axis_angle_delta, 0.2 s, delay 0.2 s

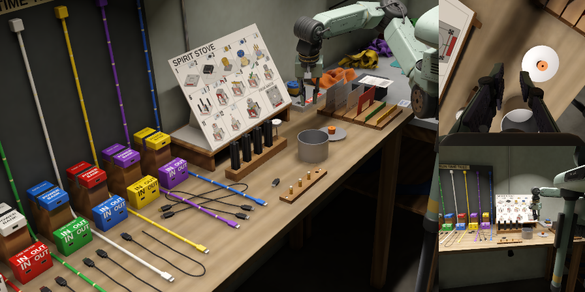R 564 174 999, 12 -14 -98, -78 -63 0, 24. Base. Camera -484 1326 1703, 70 -52 -49, -63 -78 -8

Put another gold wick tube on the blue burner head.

position: -7.8 9.0 -0.9; rotation: 0.53 0.53 0.66 1.0
